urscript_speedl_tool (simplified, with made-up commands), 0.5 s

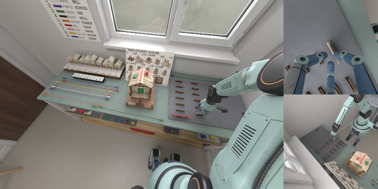R 462 664 281, 20 98 -3, -92 18 -34, 18, tips 0 -17 146, 14 8 146, -15 8 146. Base. Camera 1478, 0 84 54, 100 0 0

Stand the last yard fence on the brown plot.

speedl(in_tool([-0.009, 0.013, 0.072, 0.01, -0.01, -0.01]), a=5)
rq_move(223)
set_thumb([0.000, 0.000, 0.000])
set_index([0.000, 0.000, 0.000])
set_middle([0.000, 0.000, 0.000])
set_base([0.000, 0.000, 0.000])
